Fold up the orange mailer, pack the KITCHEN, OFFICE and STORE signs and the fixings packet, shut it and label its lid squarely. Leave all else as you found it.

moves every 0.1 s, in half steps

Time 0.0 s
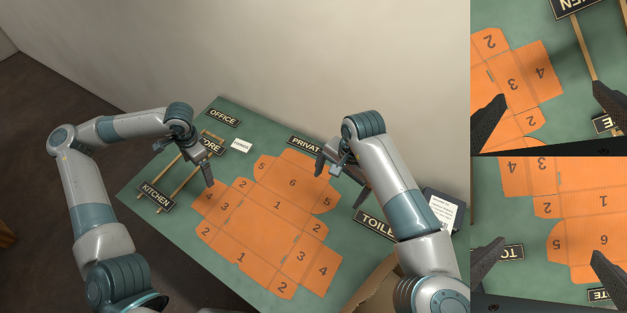C554 R557682345500600500437500578128e569630262 L451696374500600500437500578128e367644368

R499498496 L500498498
R499494496 L499494496
R499486496e495492505 L499486496e502488501
R499474496e495478505 L499474496e502474501
R499460496e497464505 L499460496e502460501
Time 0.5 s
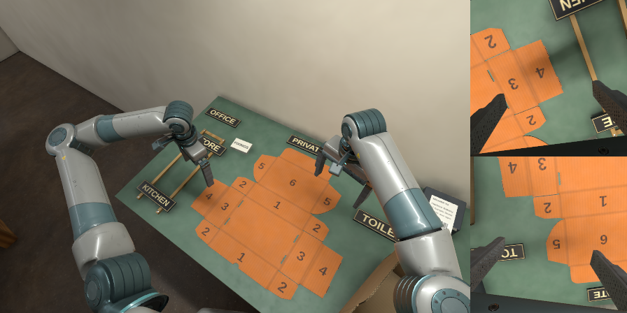C554 R557680345500600500437500578128e569629262 L450694374500600500437500578128e367642368

R499448496e495450505 L499448496e502446501
R500436498e495442505 L500434498e502440501
R500426498e491434506 L500424498e505434503
R499424496e491434506 L500424498e505434503
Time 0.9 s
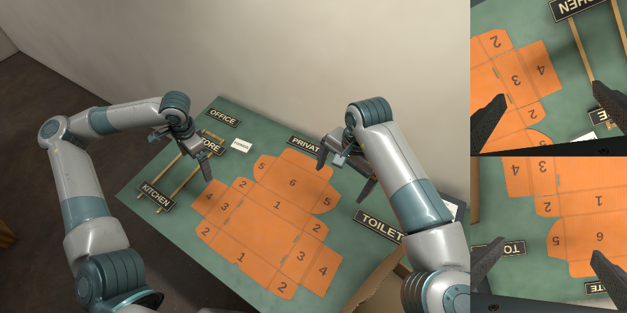C554 R557671345500600500437500578128e569620262 L450685374500600500437500578128e367634368

R499432496e495438503 L501432498e504436501
R501436496e495440503 L501436498e502438501
R501442496e495444505 L501440496e502442501
R501444498e495448505 L499444496e502444501
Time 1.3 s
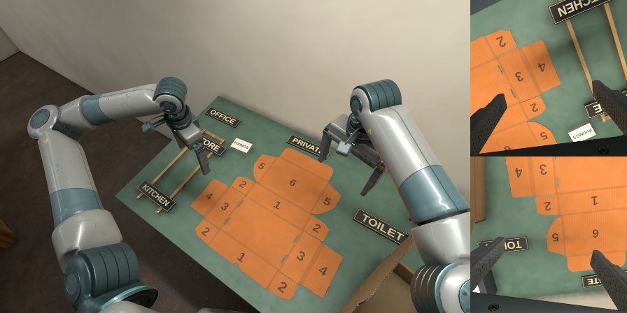C554 R557660345500600500437500578128e569610262 L451675374500600500437500578128e368624368

R499440496e495446505 L499440496e502442501
R499438496e495444505 L500438498e502440501
R499438496e495442505 L500438498e502438501
R499438496e495442505 L499436496e502438501
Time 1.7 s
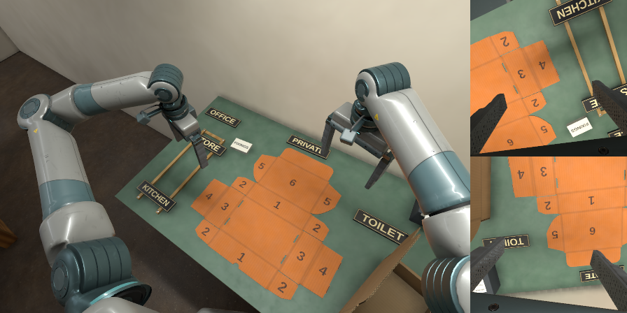C554 R557651345500600500437500578128e569601262 L450666374500600500437500578128e367614368

R499438496e495440505 L499436496e502438501
R499438496e495442505 L499438496e502438501
R499436496e495440505 L499438496e502436501
R499436496e495440505 L501436498e502436501
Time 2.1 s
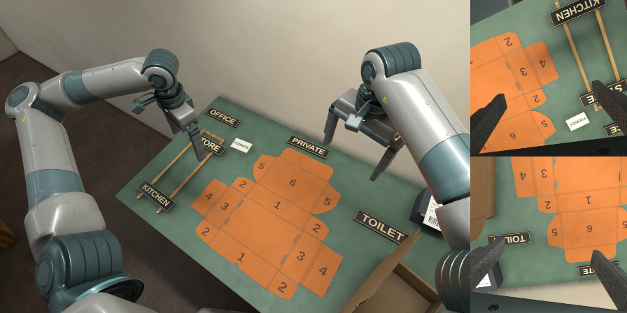C554 R557641345500600500437500578128e569591262 L450656374500600500437500578128e367605368

R499440496e495442505 L501438498e502436501
R499450496e497448505 L501448496e502440501
R499462496e497460505 L499462496e500454500
L499476496
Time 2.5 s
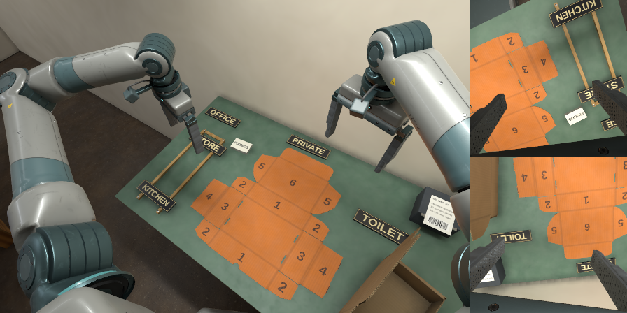C554 R557633345500600500437500578128e569582262 L451647374500600500437500578128e367595368

hold
hold
hold
hold
L499496496
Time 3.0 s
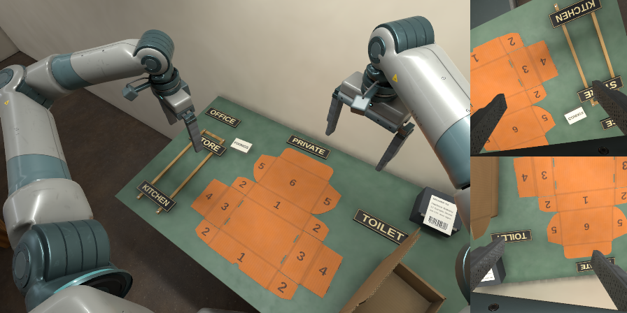C554 R557632345500600500437500578128e569581262 L451646374500600500437500578128e367594368

hold
R501496496
R499496496
R495496497502502501500
R490498500503502503500
R482498502504504507500e496496501
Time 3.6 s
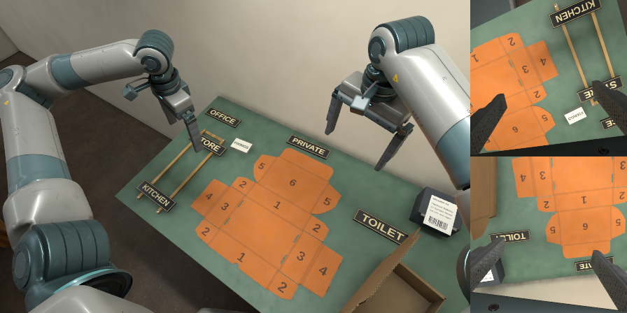C554 R557632345499600501437499578128e570581262 L451646374500600500437500578128e367594368

R476498504504508509500e496494501
R467496506507510513500e500492498
R459496508508512517500e500494500
R451494510509516520500e502490493
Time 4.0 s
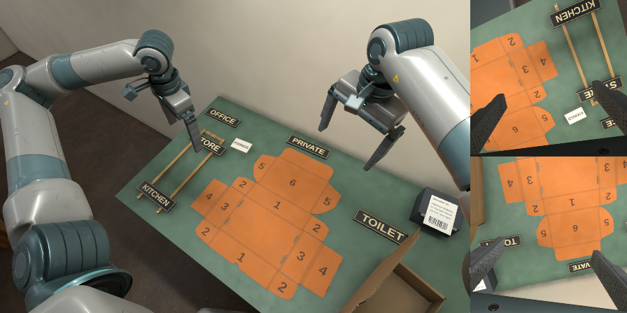C554 R551632347492600504442492581128e570580261 L450646374500600500437500578128e367594368

R443490512508518525500e500488494
R437488513509522527500e500484494
R431486513508526531500e502484493
R425482512507530535500e505484488
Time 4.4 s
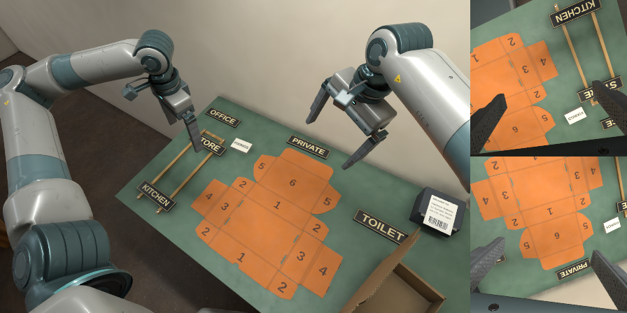C554 R541631350479597511455480587128e571577259 L450646374500600500437500578128e367594368

R418478512506534540500e506482490
R417472512503538545500e507482486
R413466513501542547500e507480486
R415460515496548552500e508480484
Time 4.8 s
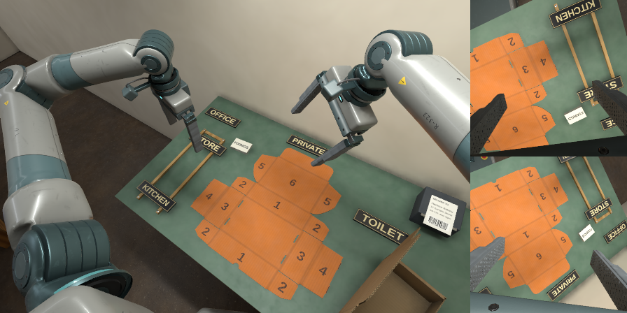C554 R528627353460589519480471594128e572573256 L451646374500600500437500578128e367594368

R418452516493552555500e508478482
R422446519490556560500e510478481
R429440522485560564500e509478479
R440436525481566566500e511476477
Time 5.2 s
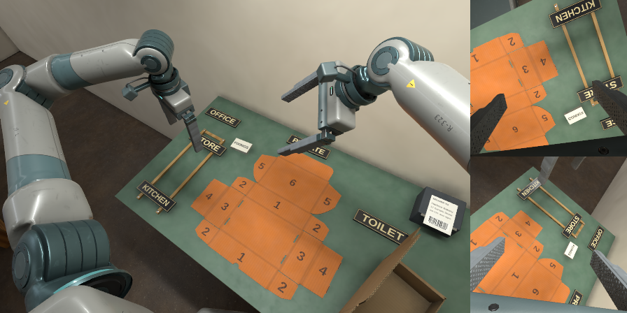C554 R516618356440574530519477595128e574568253 L450646374500600500437500578128e367594368

R454434530476570570500e511476477
R469432534471574573500e510474475
R487432540467578576500e510474475
R507434544463582577500e510474473
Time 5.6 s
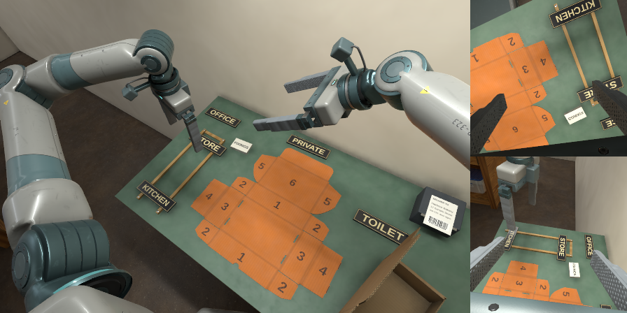C554 R511608363430554547560507580128e576563248 L451646374500600500437500578128e367594368

R524438548460584580500e508474473
R541442548457584583500e506474474
R555450546455586585500e505472472
R568458543453586586500e504472474
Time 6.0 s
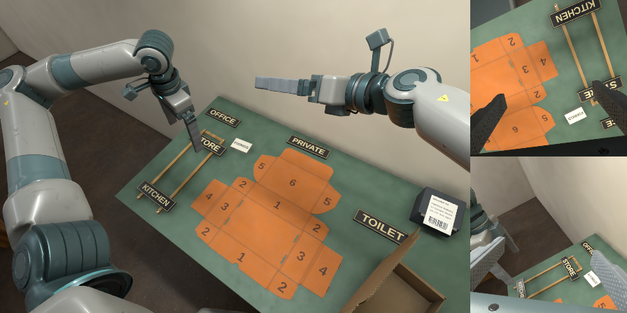C554 R517599371437537568574554539128e577558243 L451646374500600500437500578128e367594368

R579470536453588586500e502470475
R587482528453588586500e500470475
R591496517451588586500e496468476
R594510504451586586500
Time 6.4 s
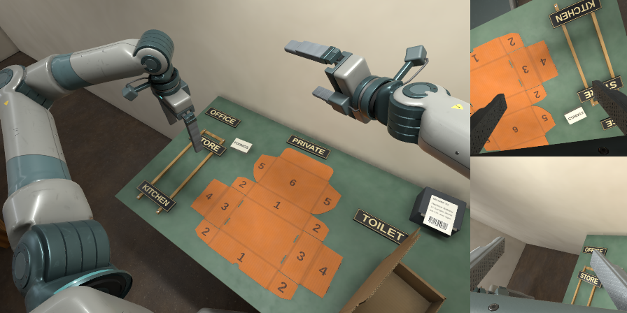C554 R531597376458532585545588489128e577553238 L451646374500600500437500578128e367594368

R595524491453586586500
R593540477453588584500e491466480
R591554461452588580500e489468482
R587566443451586576500e489468482
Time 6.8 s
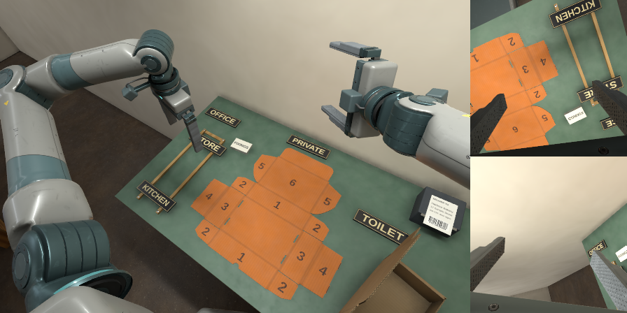C554 R545603373484542590488589456128e577548234 L451646374500600500437500578128e367594368

R580576424452586572500e487466483
R574584409453586567500e485464483
R567586395454588563500e484464483
R558588385453586559500e484468485
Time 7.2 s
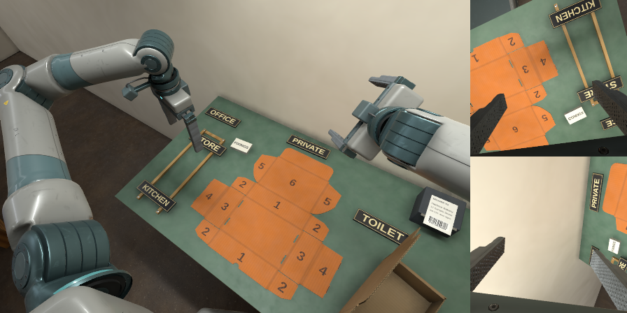C554 R558616359505561579436562456128e576543230 L451646374500600500437500578128e367594368

R551586374454586555500e486472485
R545584365455586550500e492480483
R543576359456586548500e500486482
R541570358460586545500
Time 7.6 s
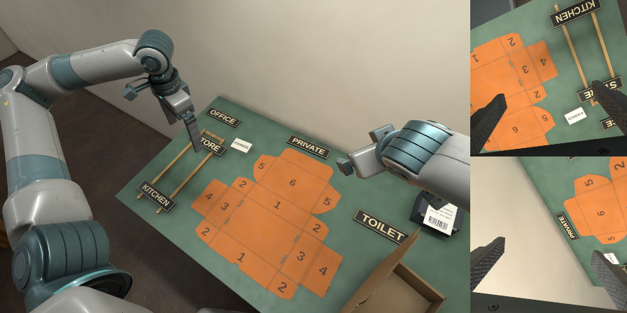C554 R565630338517581556407531483128e575539226 L450646374500600500437500578128e367594368

R541562358461586543500
R540558360463586540500
R537550367465586540500e527520477
R535544376466582537500e533528475
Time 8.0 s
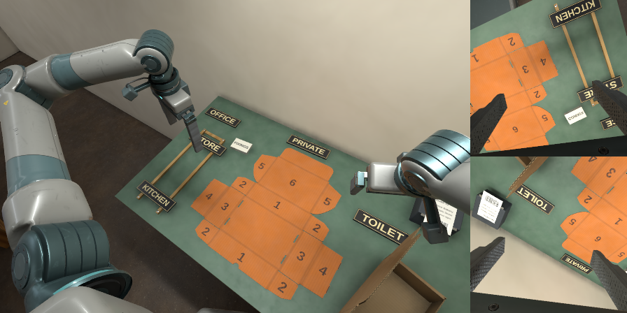C554 R571639317517594530404509525128e577539222 L450646374500600500437500578128e367594368

R532538389469576534500e535534477
R529532400472570530500e535536477
R523528412476562527500e532536480
R519522425479554522500e528532481
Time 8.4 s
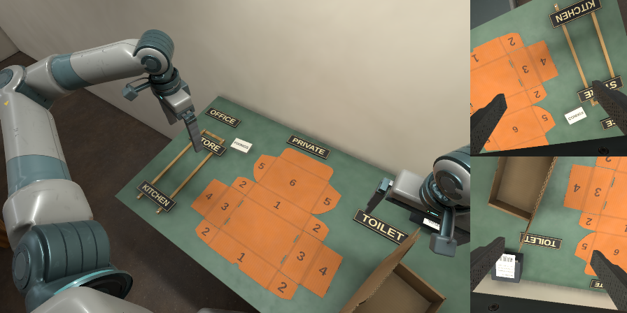C554 R576645301508599511419500559128e583544217 L451646374500600500437500578128e367594368

R513516437482546519500e525528484
R510512448485538514500e520524489
R506508459488528511500e517520492
R505506470492520508500
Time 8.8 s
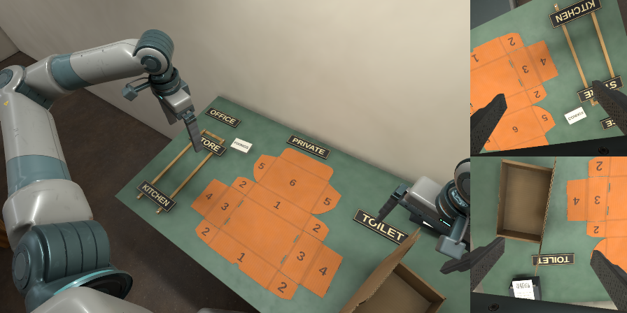C554 R577647294501600502433500575128e586548214 L451646374500600500437500578128e367594368

R503504481
R501502487497506503500
hold
hold
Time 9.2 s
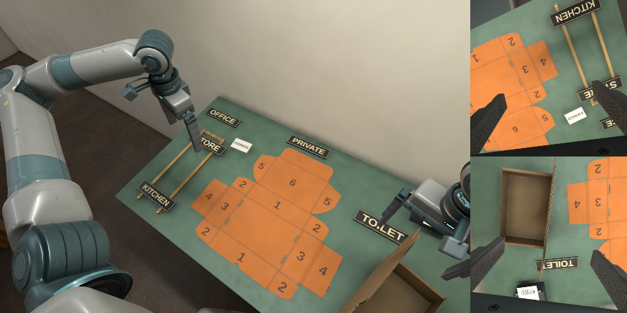C554 R578647292500600500436500577128e587549213 L451646374500600500437500578128e367594368

hold
hold
hold
R499496494
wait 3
R501498496
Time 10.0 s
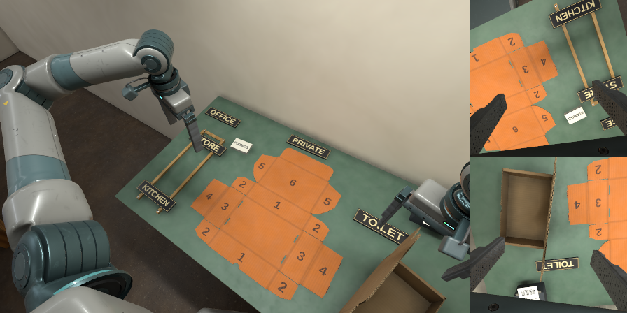C554 R578647292500600500436500577128e587548213 L450646374500600500437500578128e367594368

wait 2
E499500
E486501
E459502
E425503
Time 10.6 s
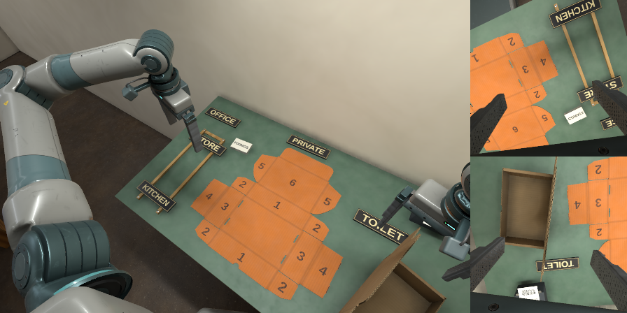C554 R578647292500600500436500577128e587548213 L451646374500600500437500578128e367594368

E397504
E384505
E390504
E414503
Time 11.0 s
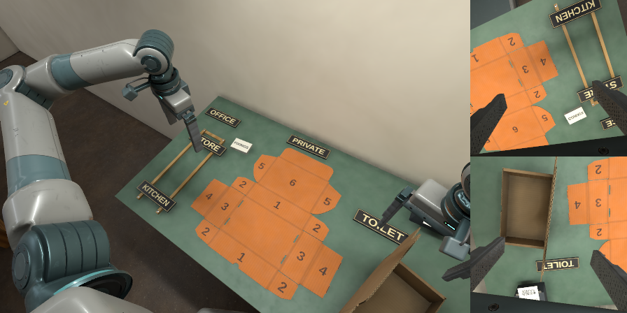C554 R578647292500600500436500577128e587548213 L451646374500600500437500578128e367594368

hold
hold
hold
hold
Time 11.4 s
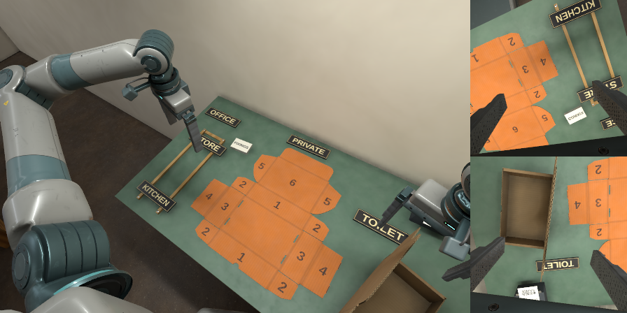C554 R578647292500600500436500577128e587548213 L451646374500600500437500578128e367594368

hold
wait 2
B500501500
B498507502
B495518504
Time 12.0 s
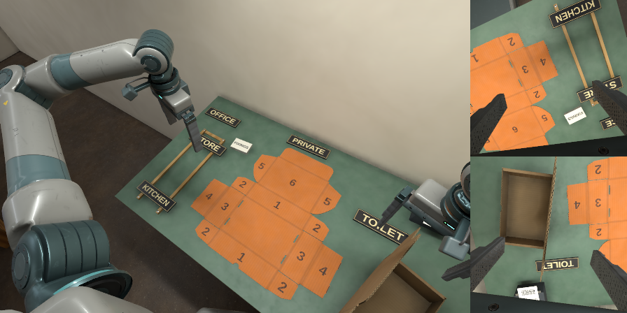C554 R577647292499600500436500577128e586548213 L450646375500600500437500577128e366594369

B492530506
B490540508
B488548510
B486555512
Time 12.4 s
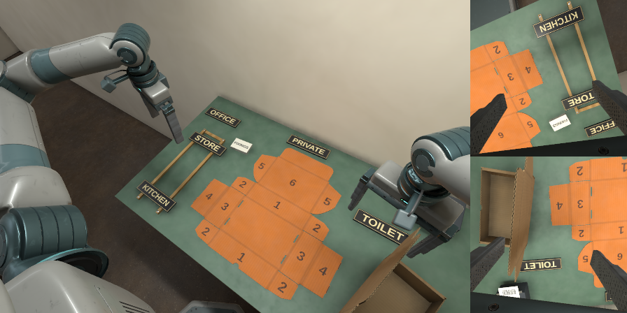C554 R562647305500600500434500575128e573548226 L433646385500600500435500576128e349594376

B485559512
B484560513
B485559513
B485557512
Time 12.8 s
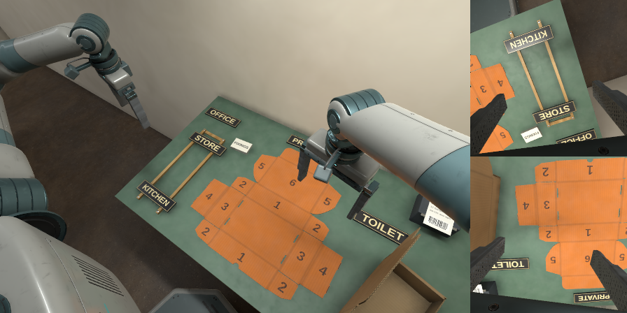C554 R537647325500600500431500573128e551548247 L404646400500600500432500573128e322594388

B486553511
B488546510
B491537508
B493527506
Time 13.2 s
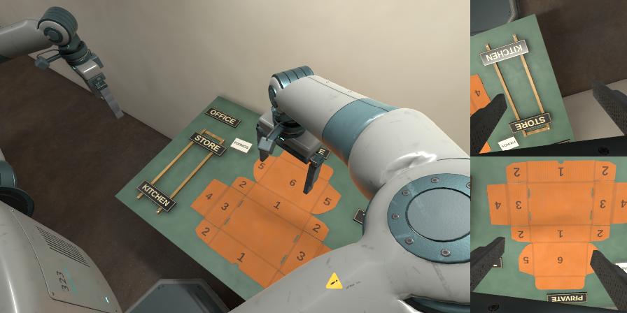C554 R516647340500600499429501571128e534548262 L382647411500600500430501571128e300594397

B496516504
hold
hold
hold
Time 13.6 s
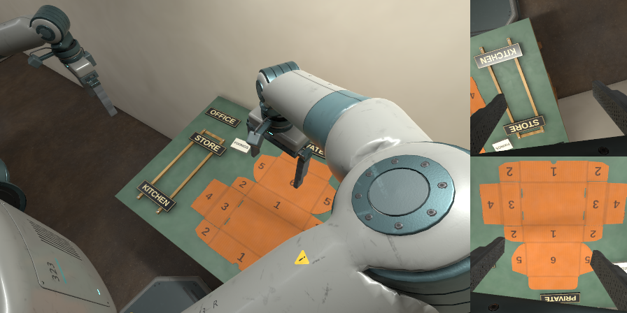C554 R513647343500600500429500570128e530549265 L378646413500600500429500571128e296594399

hold
hold
hold
hold
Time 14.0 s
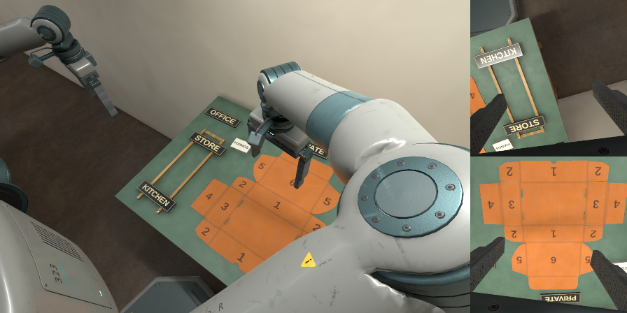C554 R512647343500600500429500570128e530548265 L378646413500600500429500571128e295594398

hold
hold
R507518474500500500485 L519514474500500500487
R511540453500498500460e527526473 L535534453500498500464
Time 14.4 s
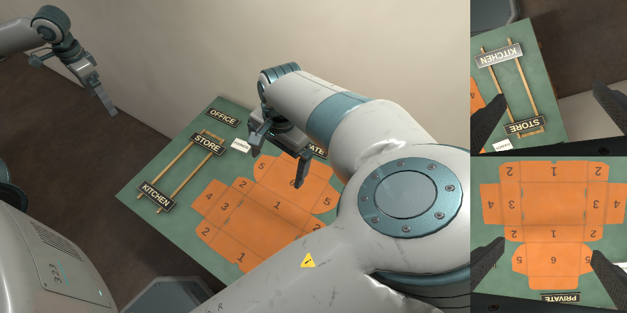C554 R513647343500600500429500570120e530549265 L378647412500600500429500571120e296594399

R517570426500496500500e549550450 L559558427
R523590404500496500474e564576434 L580574410500496500479
R526604391500494500500e569590419 L595586402500496500500
R528608387500494500475e566600414 L602594401500494500477
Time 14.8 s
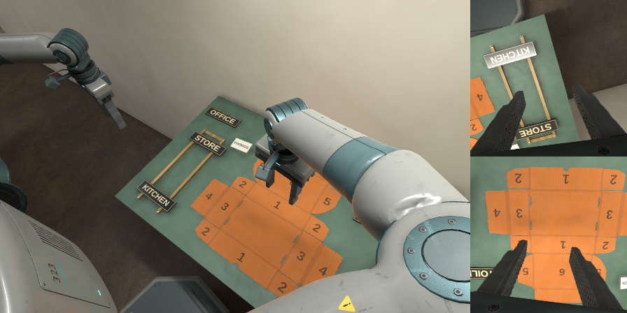C554 R516660330500600500427500569063e539558255 L389658400499600500428499569071e305589404

R525610387501492501500e560602408 L602598401499494499500
R525610387500492500476e553608407 L599602401500494497479
R522612390500492500500e547612402 L596604401500494497500
R524614391500494500487e537618404 L595606400500492497481
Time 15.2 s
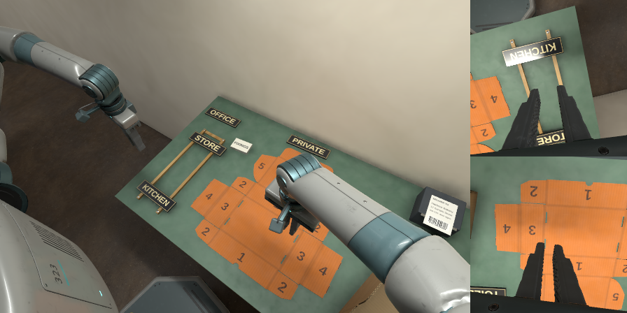C554 R520678312500600500424500565014e548575240 L405674385499600501426499567026e329585414

R524620397500494500500e527610411 L595608400
R524624403500492500500e519614414 L593610401499492499495
R523628410e511610423 L591612401499492499500
R522632414500492500500e506598432 L586614403500492497500
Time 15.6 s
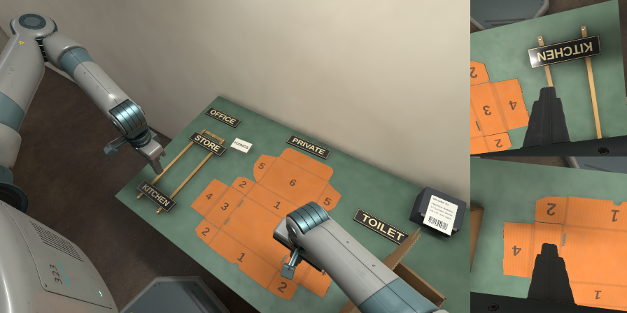C554 R524698297499600500422500563000e551593225 L420691370498600501423498564000e360591420

R522634420501494499500 L585616401498494496500
R521632424501494499500e493598442 L585616404498494496500
R516622438e493588461 L585618404500494497500
R511604456500496500500 L582618410500494497500
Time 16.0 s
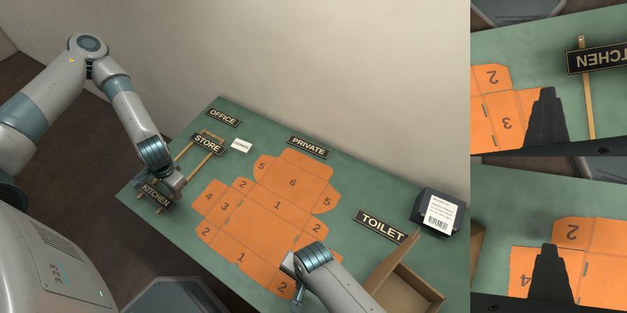C554 R528719285499600500420499560000e551608216 L433710355499600500421499561000e387607417

R506570476 L565612426
L547598448e569588460
L526568472500498497500e538558473
R496500499 Le518528486
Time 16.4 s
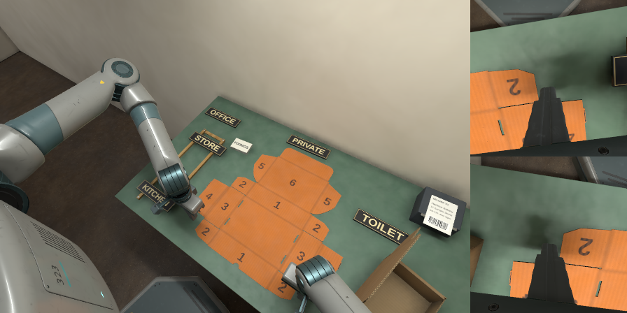C554 R529728282499600500419499559000e551613215 L442726345499600500420499559000e402623410

hold
L499502499
hold
hold
hold
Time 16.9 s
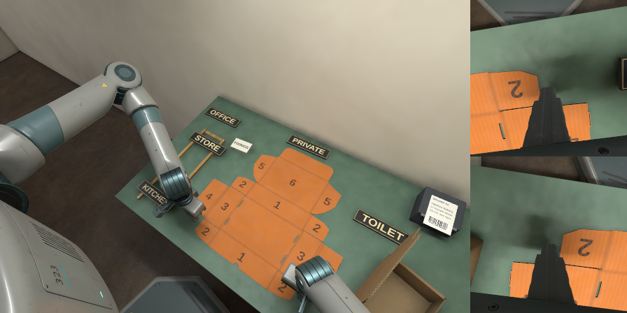C554 R529728282499600500419499559000e550613215 L443728345500600500419500559000e402624409

hold
R494496503 L494498500
R495496506
hold
hold
